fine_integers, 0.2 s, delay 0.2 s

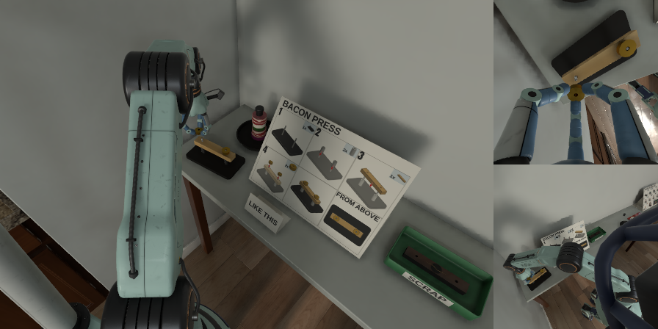R 538 286 123, 0 0 -100, -95 -30 0, 22, tips 0 -19 146, 17 10 146, -16 9 146. Base. Camera -71 -189 811, 59 29 -76, 43 -90 -1
53767,28576,12282,25337,-18521,60,2193,0,-1903,14595,1665,995,14598,-1605,915,14603,0,0,0

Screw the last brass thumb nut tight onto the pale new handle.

53784,28534,12032,25415,-18414,61,744,0,-928,14142,392,179,13913,-306,314,14003,-13,25,0
